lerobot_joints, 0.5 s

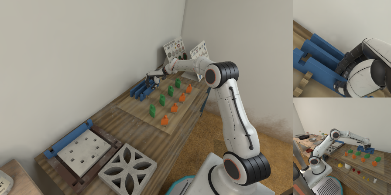R joints 32 40 75 42 43 -87, 784 -296 78, 19 2 -98, 97 14 19, 11, tips 21 49 177, 34 82 178, 9 82 178, -14 57 94, -30 55 85. Torso joints 418. Base. Camera 165 440 736, 52 -58 -63, -74 -67 1
{"j1.pos": 32.0, "j2.pos": 40.3, "j3.pos": 75.3, "j4.pos": 41.9, "j5.pos": 42.6, "j6.pos": -87.4, "grip.pos": 8, "thumb_x.pos": 21.3, "thumb_y.pos": 49.3, "thumb_z.pos": 176.6, "index_x.pos": 33.7, "index_y.pos": 81.8, "index_z.pos": 178.1, "middle_x.pos": 8.9, "middle_y.pos": 82.2, "middle_z.pos": 177.8, "ring_x.pos": -14.3, "ring_y.pos": 57.2, "ring_z.pos": 93.9, "little_x.pos": -30.2, "little_y.pos": 55.3, "little_z.pos": 84.5, "t1.pos": 418.3, "forward.pos": 0.0, "left.pos": 0.0, "turn_left.pos": 0.0}

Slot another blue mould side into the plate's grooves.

{"j1.pos": 31.9, "j2.pos": 39.1, "j3.pos": 74.3, "j4.pos": 39.2, "j5.pos": 44.1, "j6.pos": -84.9, "grip.pos": 0, "thumb_x.pos": 26.3, "thumb_y.pos": 88.3, "thumb_z.pos": 159.2, "index_x.pos": 29.4, "index_y.pos": 62.4, "index_z.pos": 169.7, "middle_x.pos": 7.8, "middle_y.pos": 62.8, "middle_z.pos": 168.5, "ring_x.pos": -14.2, "ring_y.pos": 57.6, "ring_z.pos": 85.6, "little_x.pos": -29.3, "little_y.pos": 56.9, "little_z.pos": 78.0, "t1.pos": 418.4, "forward.pos": 0.0, "left.pos": 0.0, "turn_left.pos": 0.0}
